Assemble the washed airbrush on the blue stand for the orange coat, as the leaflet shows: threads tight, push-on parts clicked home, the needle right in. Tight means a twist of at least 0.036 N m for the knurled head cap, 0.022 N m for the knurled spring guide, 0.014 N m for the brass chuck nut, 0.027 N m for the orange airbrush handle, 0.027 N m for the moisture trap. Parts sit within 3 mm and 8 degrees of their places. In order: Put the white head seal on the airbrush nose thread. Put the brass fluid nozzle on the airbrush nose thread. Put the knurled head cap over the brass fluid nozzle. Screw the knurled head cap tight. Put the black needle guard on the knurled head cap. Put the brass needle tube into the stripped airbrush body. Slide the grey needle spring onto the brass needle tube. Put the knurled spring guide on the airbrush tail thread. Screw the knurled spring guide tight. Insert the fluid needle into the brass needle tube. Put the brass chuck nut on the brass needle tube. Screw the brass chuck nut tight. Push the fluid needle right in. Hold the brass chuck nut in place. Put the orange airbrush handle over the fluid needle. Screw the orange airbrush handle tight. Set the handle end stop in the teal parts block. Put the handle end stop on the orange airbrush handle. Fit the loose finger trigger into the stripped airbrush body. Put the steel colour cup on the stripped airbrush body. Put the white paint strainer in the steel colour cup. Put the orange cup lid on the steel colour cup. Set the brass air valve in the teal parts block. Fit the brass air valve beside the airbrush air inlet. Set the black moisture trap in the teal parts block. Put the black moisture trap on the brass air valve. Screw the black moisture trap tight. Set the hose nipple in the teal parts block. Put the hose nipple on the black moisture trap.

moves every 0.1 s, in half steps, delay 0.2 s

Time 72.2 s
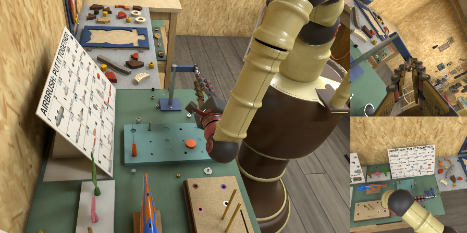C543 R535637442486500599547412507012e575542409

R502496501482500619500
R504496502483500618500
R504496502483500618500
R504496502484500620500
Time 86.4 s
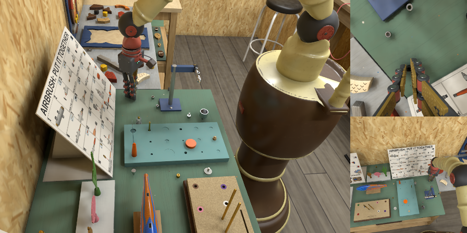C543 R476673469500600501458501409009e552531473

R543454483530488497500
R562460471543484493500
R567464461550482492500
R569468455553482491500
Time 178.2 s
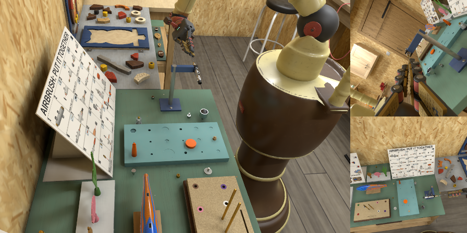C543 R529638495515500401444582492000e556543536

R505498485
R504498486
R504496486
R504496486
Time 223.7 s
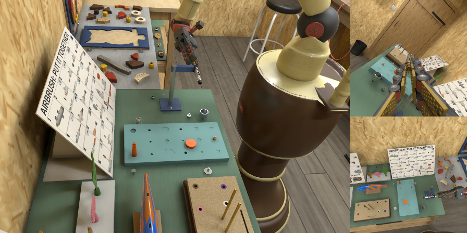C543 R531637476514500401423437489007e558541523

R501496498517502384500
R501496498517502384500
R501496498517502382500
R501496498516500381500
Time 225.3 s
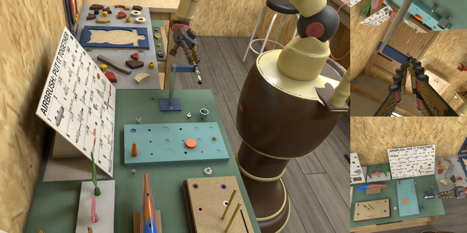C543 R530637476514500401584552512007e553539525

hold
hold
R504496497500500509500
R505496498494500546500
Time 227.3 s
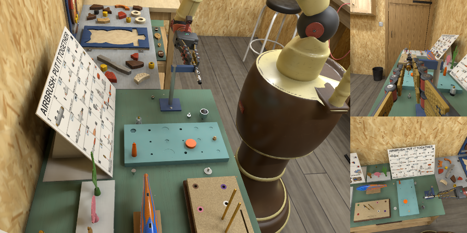C543 R531637476514500401404476486017e557541523

R502498496485500617500
R501498498485500617500
R504498497484500619500
R501496498484500619500
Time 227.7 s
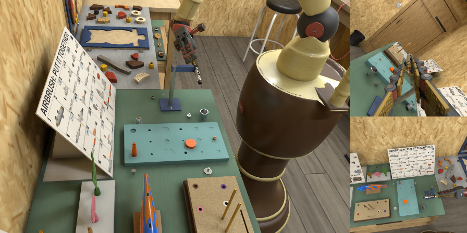C543 R531637476514500401452412493017e558541522

R501496498485500617500
R501498498485498617500
R501498498485498617500
R501496498483500618500
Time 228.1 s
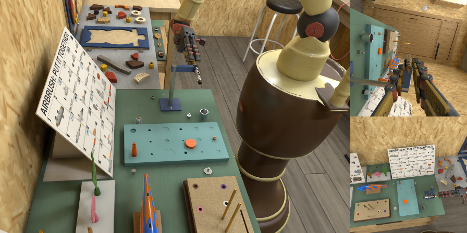C543 R530637476514500401532405504017e560542521

R501494498483500618500
R504496497483500616500
R504496497486500610490
R504498497490500573500
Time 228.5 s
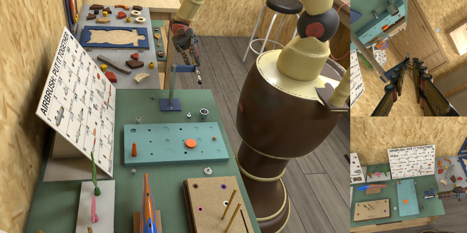C543 R530637476514500401591460513017e562544520

Re511510492
R501498498
hold
hold
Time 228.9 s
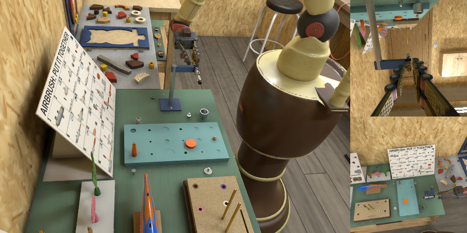C543 R530637476515500401599501515016e564545519

hold
hold
hold
hold
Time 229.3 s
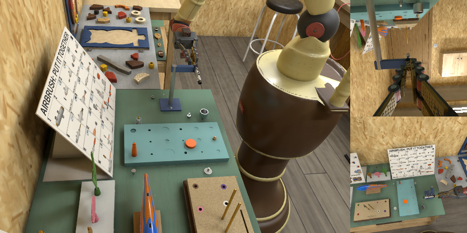C543 R530637476515500401599501515008e564545519

R503498499508500455500
R503498499514502409500
R503498499516502386500
R503498499517500384500
R501498498517500384500
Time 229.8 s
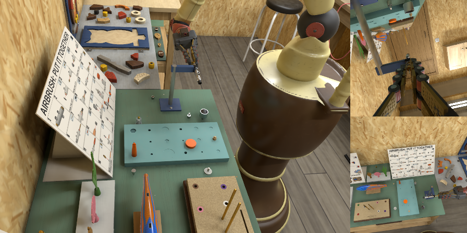C543 R530637476514500401595471514007e564545519

R503498499517500382500
R503498499516500381500
R503498499515500383500
R503496499517500384500
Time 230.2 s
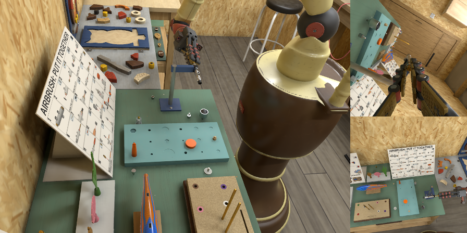C543 R531637476514500401544410506007e561543521

R503496499517500384500
R503496499517500382500
R503498499517500382500
R501496498517500384500
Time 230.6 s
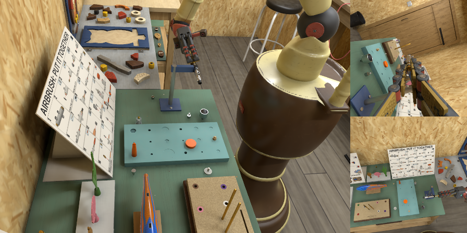C543 R531637476515500401464407495007e559542522

R501496498517502384500
R501496498517502382500
R501496498517500382500
R501496498515500383500
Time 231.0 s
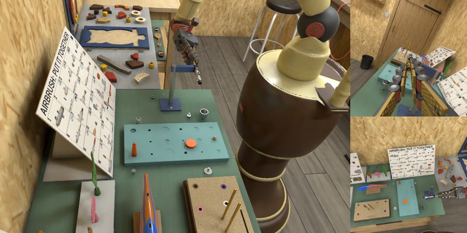C543 R531637476515500401408464486007e557541523

R501496498517502384500
R501496498517502382500
R501496498517500382500
R501498498517500384500
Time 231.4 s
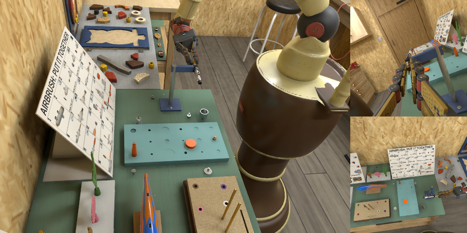C543 R531637476515500401411544487007e556540524

R501498498517500384500
R501498498517502382500
R501498498517500382500
R501498498517500384500
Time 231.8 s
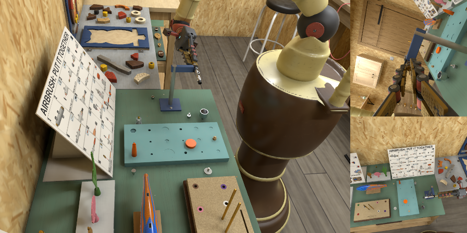C543 R531636476515500401472596496007e554539524

R501498498517500384500
R501498498517500382500
R501498498516500390510
R503498499511500428500
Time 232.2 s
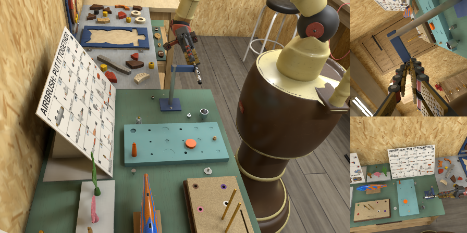C543 R530637476514499401551586507007e553539525

hold
hold
hold
hold
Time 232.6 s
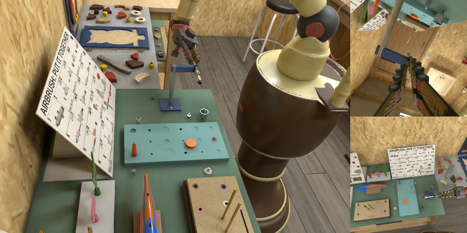C543 R530637476514500401587547513008e553539525

R501496498498500508500
R501496498494500546500
R503496499488500587500
R505496498485500612500
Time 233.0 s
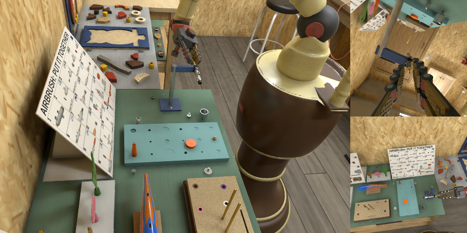C543 R530637476514500401586549512017e553539525

R505498498483500616500
R504498497485500617500
R503498499484500619500
R503496499484500619500
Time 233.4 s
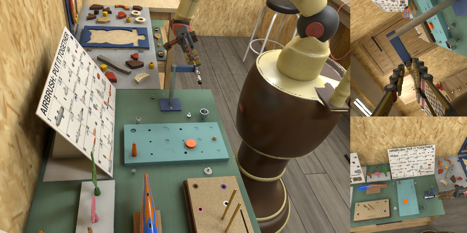C543 R531637476514500401535593505017e554539525

R503498499483500618500
R503498499483500616500
R504498497485500617500
R504498497485500617500
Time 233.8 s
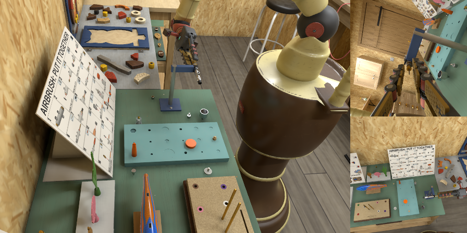C543 R531637476514500401455589494017e555539525

R504498497484500619500
R503498499484498619500
R503498499484498619500
R501498498485500617500
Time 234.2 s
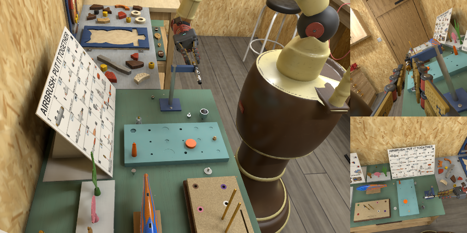C543 R531637476514500401405527487017e556540524

R502498496483500616500
R501498498483500616500
R501498498484500619500
R501498498484500619500
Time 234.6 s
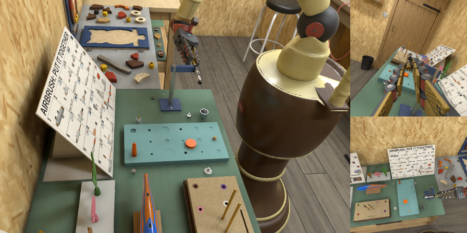C543 R531637476514500401416448488017e558541523

R504498497485500617500
R501496498485500617500
R501496498484500619500
R501496498484498619500
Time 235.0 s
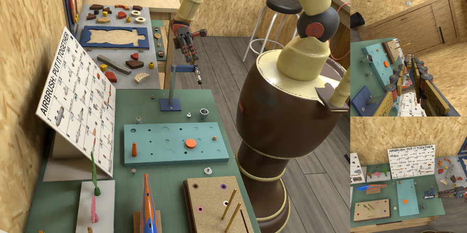C543 R531637476514500401481402497017e559542522

R501498498485498617500
R501496498483500616500
R502496496483500618500
R504496497484500619500
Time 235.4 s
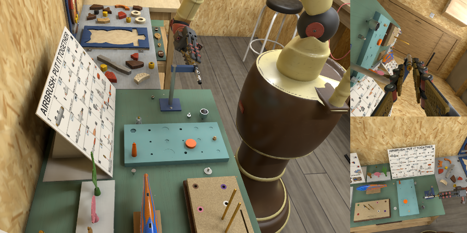C543 R530637476515500401559420508017e561543521

R503496499486500610490
R503496499491500571500
R501498498495500529500
Re505508494
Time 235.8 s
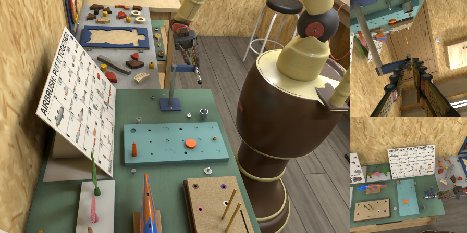C543 R530637476514500401597480514017e564544519

hold
hold
hold
hold
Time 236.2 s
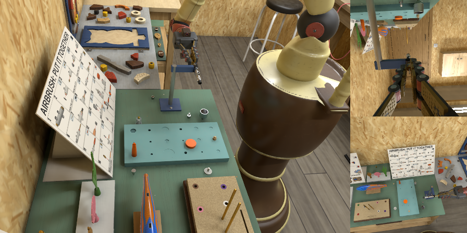C543 R530637476515500401599502515007e564545519

R503496499500500500497
hold
hold
hold
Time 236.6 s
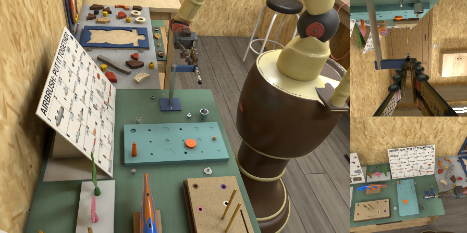C543 R530637476515500401599501515007e564545519

R501498498500500500506
R501498498
hold
R500496500502502501500
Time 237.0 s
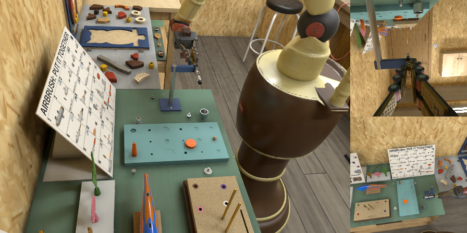C543 R530637476515500401599501515007e564545519

R498496499
hold
R499496497
R500496496
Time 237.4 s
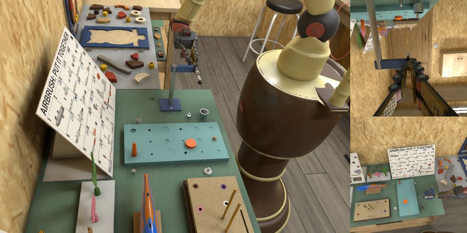C543 R530637476514500401599501514007e564545519

hold
R501496494
hold
hold
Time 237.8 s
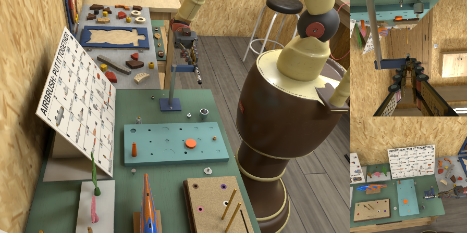C543 R530637476514500401599501514007e564545519

R500496491
hold
R502498496500500500500
hold
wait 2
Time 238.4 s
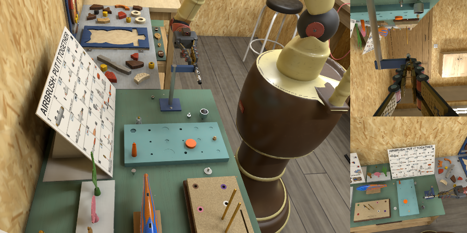C543 R530637476515500401599501515007e564545519

R502496496
hold
hold
hold
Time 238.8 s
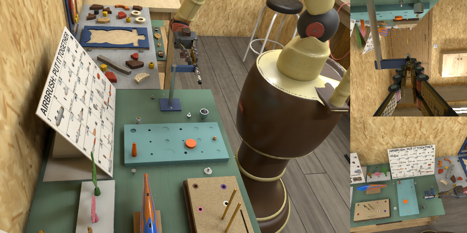C543 R530637476515500401599501515007e564545519

hold
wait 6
R501498498
hold
R500496500
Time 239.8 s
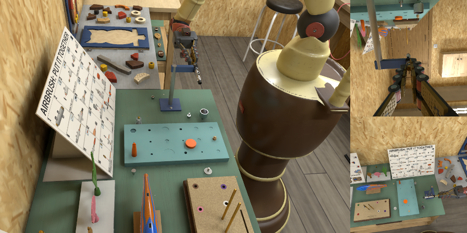C543 R530637476515501401599501515007e564545519

hold
R499496502
R501498498
hold
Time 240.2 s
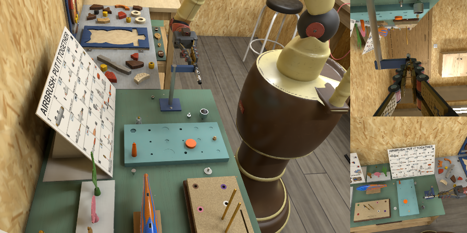C543 R530637476515500401599501515007e564545519

hold
hold
hold
hold
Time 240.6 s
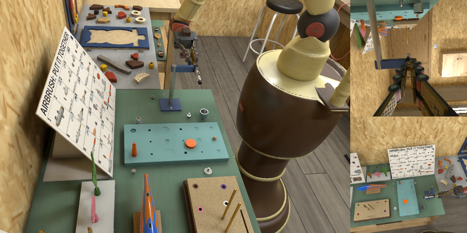C543 R530637476515500401599501515007e564545519

R501496498
hold
R500496500
hold
R499496502
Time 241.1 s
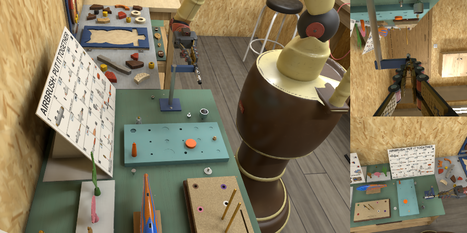C543 R530637476515500401599501515007e564545519

hold
R503498499500500500500
R501496498
hold
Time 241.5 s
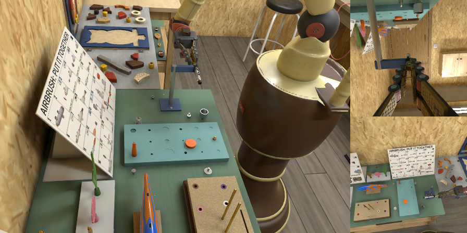C543 R530637476515500401599501515007e564545519

hold
hold
hold
R501498498503502479504
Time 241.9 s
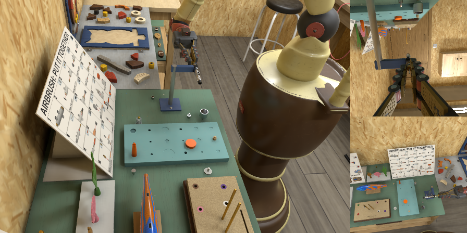C543 R530637476515500401599501515007e564545519

R502498496506502454500
R502498496511502425500
R501498498513500407500
R501498498515500397500
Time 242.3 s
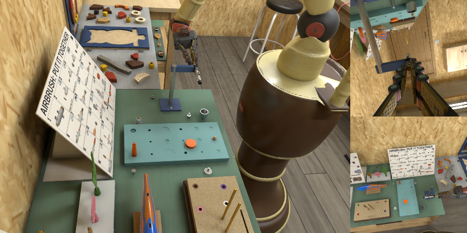C543 R530637476514500401597480514007e564545519

R501498498513500400500
R501498498511502424500
R501498498508502446500
R503496499499500506500
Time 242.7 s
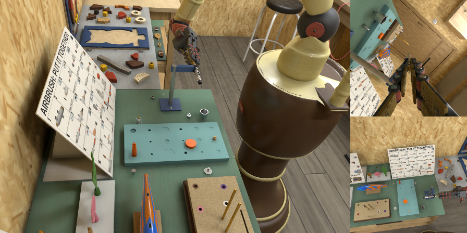C543 R530637476515500401562422509007e562544520

hold
hold
hold
hold
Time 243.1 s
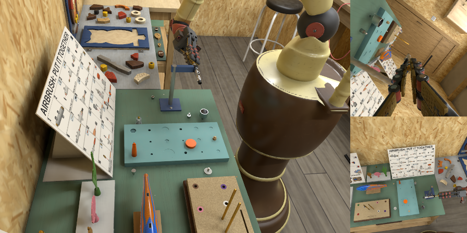C543 R530637476515500401561421509007e561544520

hold
R504498497504500473500
R504498497508500446500
R504498497511500430500
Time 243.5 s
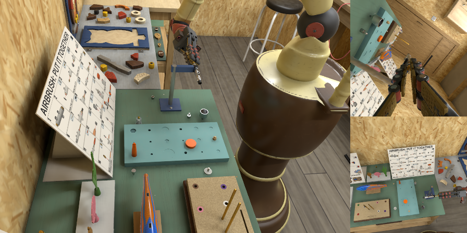C543 R530637476515500401561421509007e562543520

R504498497509500434500
R504498497507500457500
R502498496501500483500
hold
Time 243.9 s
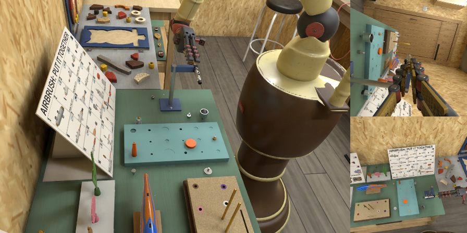C543 R531637476514500401519402503007e561543521

hold
hold
R504498497503500479500
R504498497507500457500
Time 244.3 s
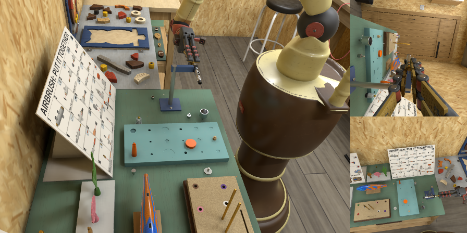C543 R530637476515500401515401503007e560543521

R504498497509500438500
R504498497511500430500
R504498497510500427500
R504496497511500430500
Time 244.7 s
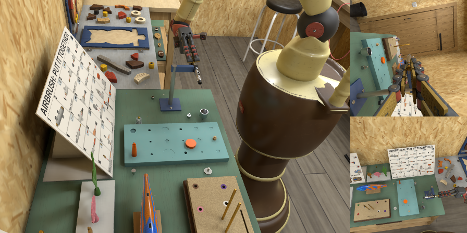C543 R531637476515500401483401498007e560543522

R504496497508500446500
R504496497506500463500
R504498497504500473500
R502498496505500476500
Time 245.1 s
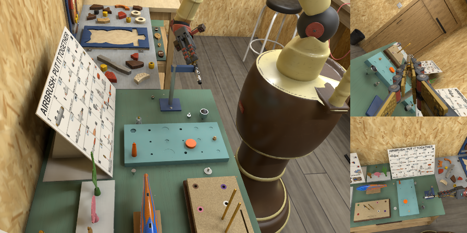C543 R531637476514500401444418492007e559542522

R502498496504500478500
R504496497504500473500
R504496497507500457500
R504496497509500438500
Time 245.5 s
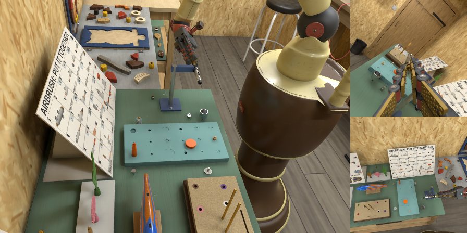C543 R531637476515500401430429490007e558542522

R504496497509500429500
R504496497510500427500
R504496497510500427500
R501496498511500425500
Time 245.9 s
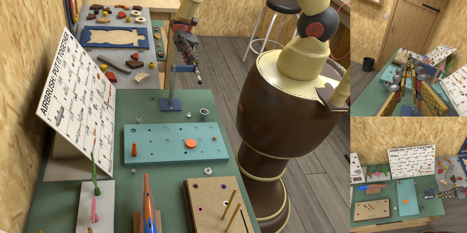C543 R531637476514500401407465487007e557541523

R501496498511500425500
R502496496511500428500
R504496497511500428500
R504496497511500425500
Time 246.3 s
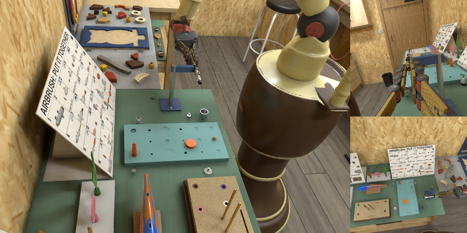C543 R531637476514500401403517486007e556540524

R503496499511500425500
R501496498511500425500
R501496498510500427500
R502496496510500427500
